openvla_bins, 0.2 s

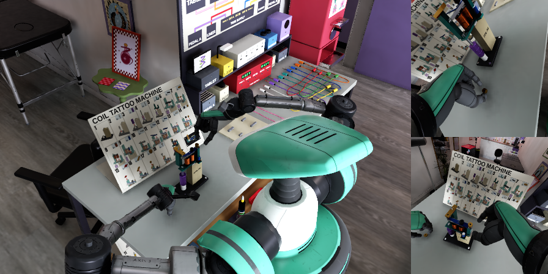R -13 5 1321, -32 88 35, -74 -46 48, 14, tips 15 26 125, 15 67 125, 7 43 74, -10 40 66, -21 39 60. L -124 248 1290, 1 74 68, 7 67 -74, 11, tips 15 -28 124, 15 -65 126, 7 -43 74, -10 -41 66, -21 -39 60. Base. Camera 1950, 0 -76 -65

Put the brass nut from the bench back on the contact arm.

128 128 128 128 128 128 36 128 128 128 128 128 128 128 128 128 128 128 128 128 128 128 128 133 133 128 128 128 29 128 128 128 128 128 128 128 128 128 128 128 128 128 128 128 128 128 128
